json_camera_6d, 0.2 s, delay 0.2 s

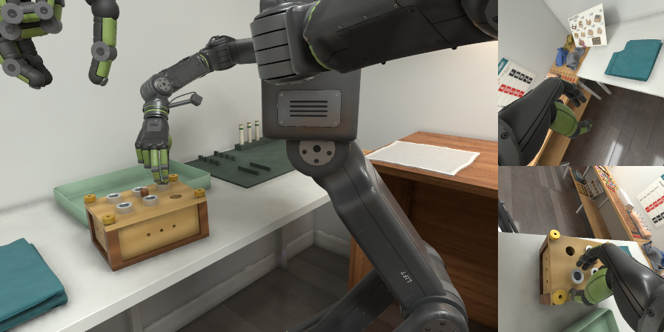R -210 21 897, 3 95 31, 7 31 -95, 46, tips 15 16 125, 24 77 126, 7 77 126, -10 41 64, -22 39 58. L -160 -85 321, 2 95 31, 99 -6 11, 34, tips 15 -22 125, 24 -71 125, 6 -71 125, -10 -40 66, -21 -39 59. Base. Camera 1192, -3 -95 -31
{"right": {"position": [-0.210, 0.021, 0.897], "rotation": [0.997, -0.048, 0.057, 0.069, 0.307, -0.949], "gripper": 0.046, "thumb": [0.015, 0.016, 0.125], "index": [0.024, 0.077, 0.126], "middle": [0.007, 0.077, 0.126], "ring": [-0.010, 0.041, 0.064], "little": [-0.022, 0.039, 0.058]}, "left": {"position": [-0.160, -0.085, 0.321], "rotation": [-0.122, -0.306, 0.944, 0.992, -0.058, 0.109], "gripper": 0.034, "thumb": [0.015, -0.022, 0.125], "index": [0.024, -0.071, 0.125], "middle": [0.006, -0.071, 0.125], "ring": [-0.010, -0.040, 0.066], "little": [-0.021, -0.039, 0.059]}, "base": [0.000, 0.000, 0.000]}

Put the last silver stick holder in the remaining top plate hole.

{"right": {"position": [-0.185, -0.021, 0.977], "rotation": [0.987, 0.017, -0.161, -0.158, 0.309, -0.938], "gripper": 0.046, "thumb": [0.015, 0.016, 0.125], "index": [0.024, 0.076, 0.126], "middle": [0.007, 0.077, 0.126], "ring": [-0.010, 0.040, 0.065], "little": [-0.021, 0.039, 0.059]}, "left": {"position": [-0.160, -0.085, 0.322], "rotation": [-0.122, -0.306, 0.944, 0.992, -0.058, 0.109], "gripper": 0.034, "thumb": [0.016, -0.023, 0.125], "index": [0.024, -0.072, 0.125], "middle": [0.006, -0.071, 0.125], "ring": [-0.010, -0.040, 0.066], "little": [-0.021, -0.039, 0.059]}, "base": [0.000, 0.000, 0.000]}
